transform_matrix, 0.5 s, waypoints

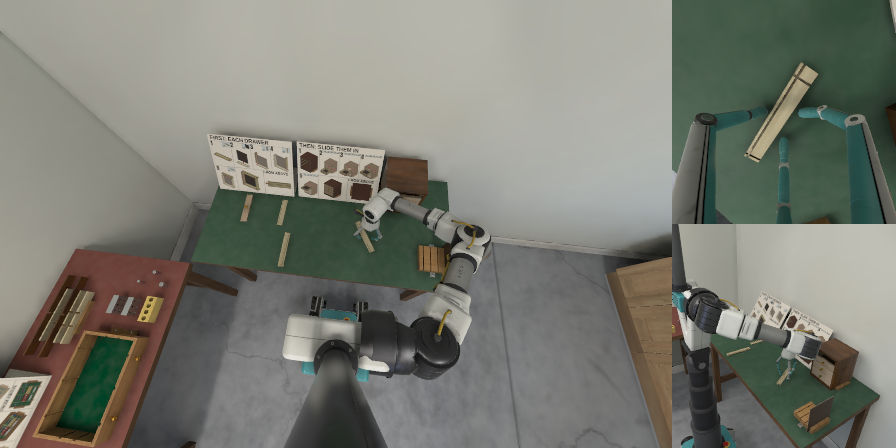R 497 -99 13, 0 0 -100, 51 -86 0, 54, tips 0 -36 199, 28 16 199, -28 16 199. Base. Camera 37 0 1179, 39 5 -92, 12 -99 0
matrix: 0.860 0.510 0.001 0.497 0.510 -0.860 0.000 -0.099 0.001 0.001 -1.000 0.013; gripper: 0.054; thumb: 0.000 -0.036 0.199; index: 0.028 0.016 0.199; middle: -0.028 0.016 0.199
base: 0.000 0.000 0.000

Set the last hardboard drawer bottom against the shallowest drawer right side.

matrix: 0.866 0.499 0.001 0.497 0.499 -0.866 -0.005 -0.100 -0.002 0.005 -1.000 0.042; gripper: 0.053; thumb: 0.000 -0.034 0.199
